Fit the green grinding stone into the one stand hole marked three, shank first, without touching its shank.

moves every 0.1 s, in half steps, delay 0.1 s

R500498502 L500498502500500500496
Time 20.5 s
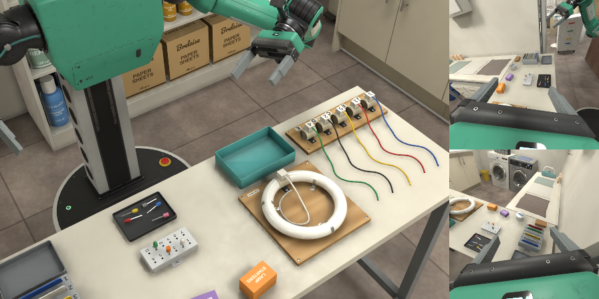C546 R392683415566549443451472418110e292721462 L514688483443533425434536566110e557729595

L494502496502500498500
L487510487506500494487
L472520470513500491500
L455530451521498485486
L444538438525498480500
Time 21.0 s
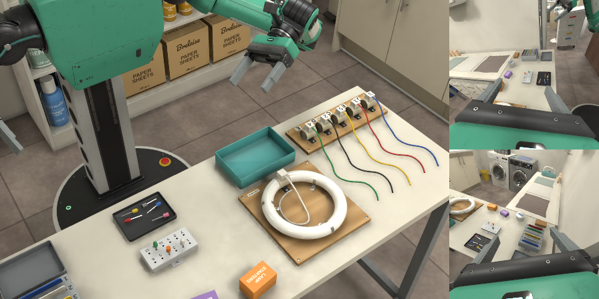C546 R392683415566549443451472418110e292721462 L509692477445543428436534569079e558727586

L440542434528498478487
R498498504 L440544434530498478500
L442544434530498478486
L442544434530498478500
L442542434530498478486
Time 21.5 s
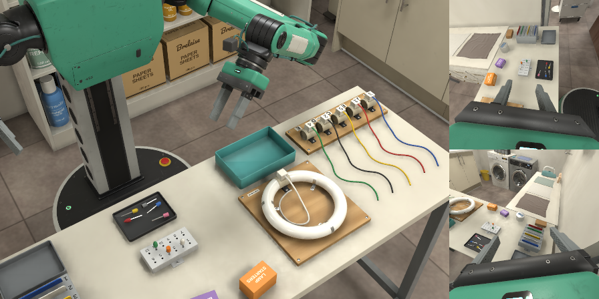C546 R392683415566549443451472418110e292721462 L494704459457570443441526576052e554718557

R500498502 L442542436530498478500
L442542436528498478486
L444544436528498478500
L444544438528498478494
L446546440530498478500
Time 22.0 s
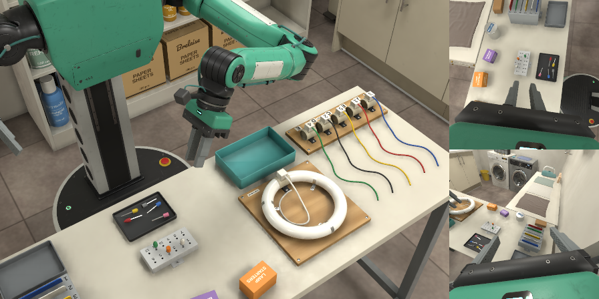C546 R392683415566549443450472418110e292721462 L479716441473589464444516581017e541708529

L448550440528498478500
L450554442527498480500
L452558447527498480500
L459562453527498480500e400486431
L465564462525498480500e402494443
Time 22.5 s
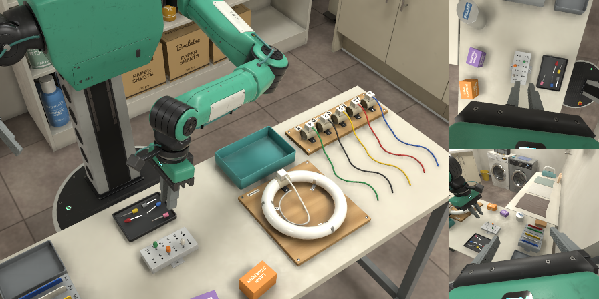C546 R392683415566549443450472418110e292721462 L466731425492599489444505583017e518701508

L474556474519498485500
L485538487511500491500
L496520496504500494500
hold
L500498502500500500500
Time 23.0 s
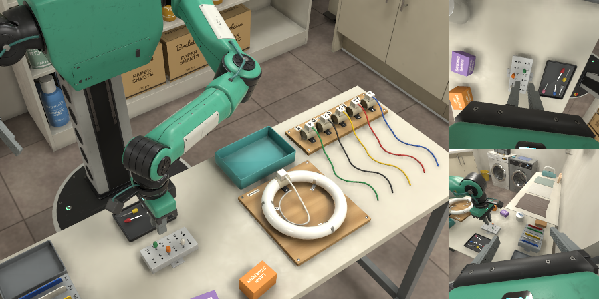C546 R392683415566549443451472418110e292720462 L463741421500600500444500583017e506701502

hold
hold
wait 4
L502498504
hold
hold
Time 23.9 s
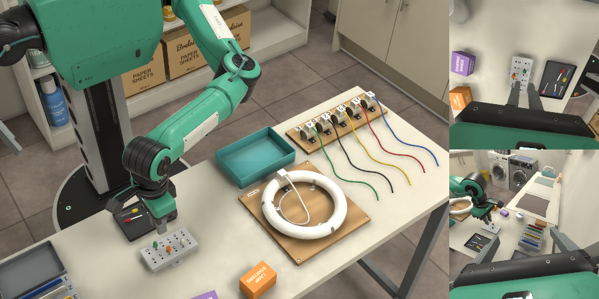C546 R392683415566549443451472418110e292721462 L463740421500600500444500583017e506701502

hold
L494510500
L488522495
L485538491
L485548489
L490548495
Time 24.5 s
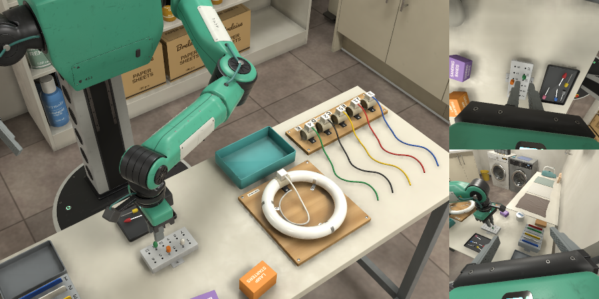C546 R392683415566549443451472418110e292721462 L460748419500600500444500583017e502704501

L498536500
L502524504
L502514504
hold
L500500502
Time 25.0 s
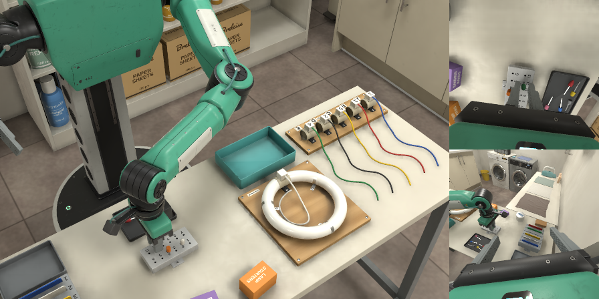C546 R392683415566549443451472418110e292721462 L459755418500600500444500583017e502707501

L500498502500500500482
hold
hold
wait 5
L500488504
L500482504
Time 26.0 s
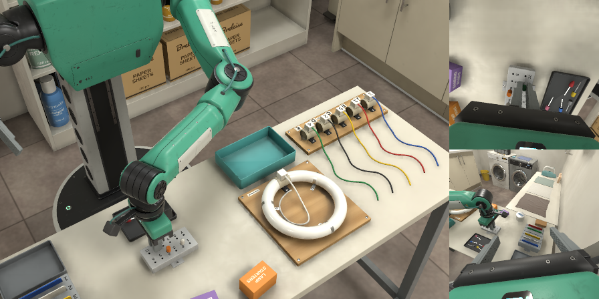C546 R392683415566549443451472418110e292721462 L459755418500600500444500583008e501707501

L500474504
L500476504
L500480502
L502488502
hold
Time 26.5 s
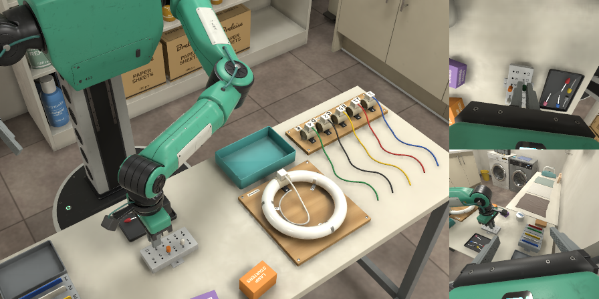C546 R392683415566549443451472418110e292721462 L459750418500600500444500583008e502704501

hold
hold
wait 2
L500484502
L504470502
L516458503
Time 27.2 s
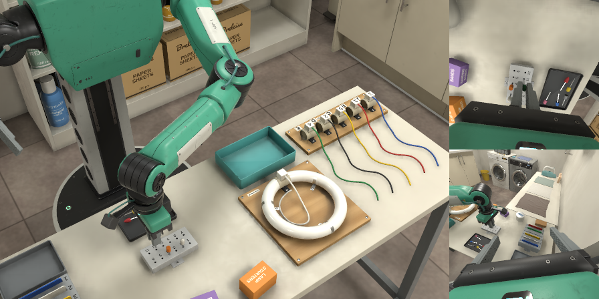C546 R392683415566549443451472418110e292721462 L460747418500600500444500583008e502703500

L532458502
L550476499
L556502500
L542528501
L518538501
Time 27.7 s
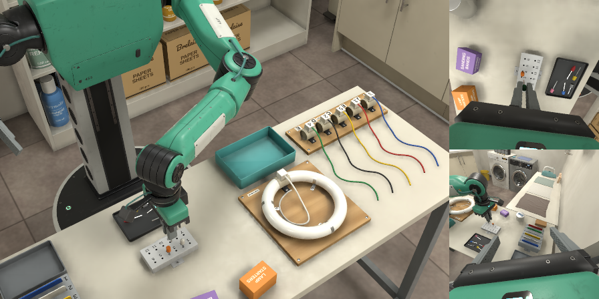C546 R392683415566549443451472418110e292721462 L470745418500600500444500583008e507701502

L504532502
L500518504
L500510504
hold
L500502502
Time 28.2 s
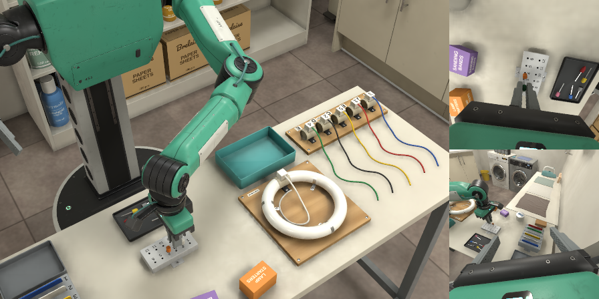C546 R392683415566549443451472418110e292721462 L471750418500600500444500583008e507703503

L500500502
hold
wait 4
Le492508497
L500500504
L500502504
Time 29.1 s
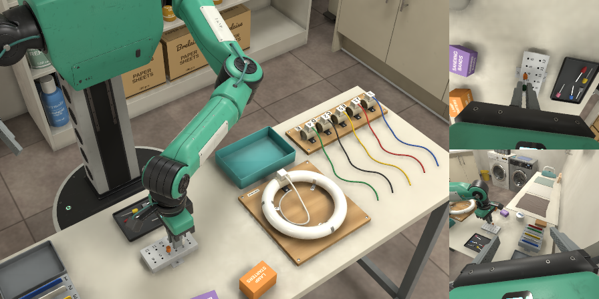C546 R392683415566549443451472418110e292721462 L471750418500600500444500583008e507704503

L502502502
L502506502
L500508504
hold
hold
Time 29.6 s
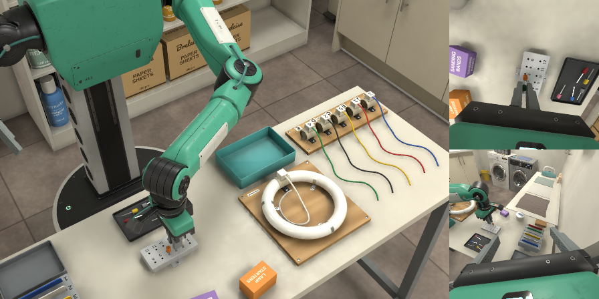C546 R392683415566549443451472418110e292721462 L471752418500600500444500583008e507705503

hold
L500508504
L500516504
L500520504
L502524504
L502524504
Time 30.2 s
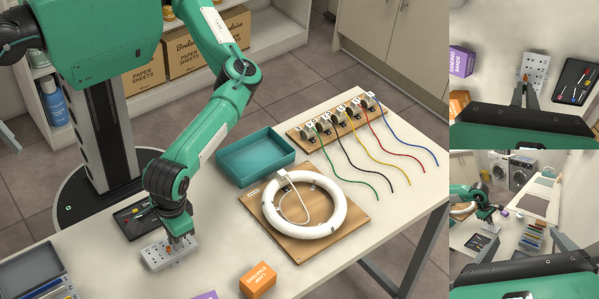C546 R392683415566549443451472418110e292721462 L471753417500600499444501583008e507706503

hold
hold
hold
L500502506500500500510
hold
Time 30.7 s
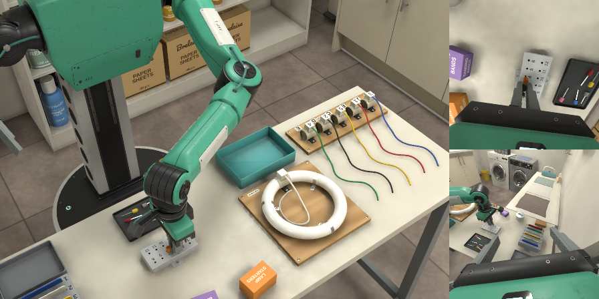C546 R392683415566549443451472418110e292721462 L471755418500600499444500583016e507707503

hold
hold
L500494502
L500480502
L502464502498500500500
L502454500486500499500
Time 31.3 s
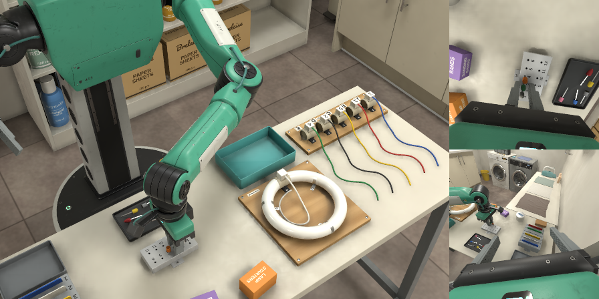C546 R392683415566549443451472418110e292721462 L471753418500600499444500583018e508705503

L502452498474500500500
L500452500466500500500
L500452504464500500500
L499456510462500499500
L501458516462500499500
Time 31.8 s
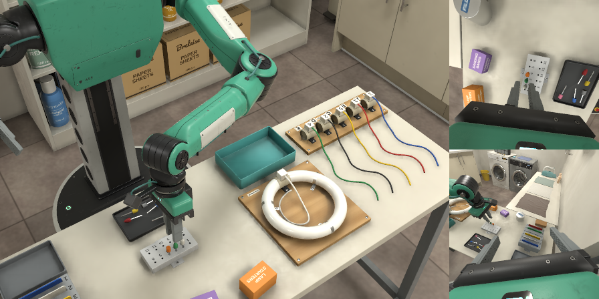C546 R392683415566549443451472418110e292721462 L471741418501597474444522580018e520705510

L501462522464500500500
L500464524464500500500
L500464526464500500500e539524539
L500464526462502499500e535526538
L498464526462502501500e535520538
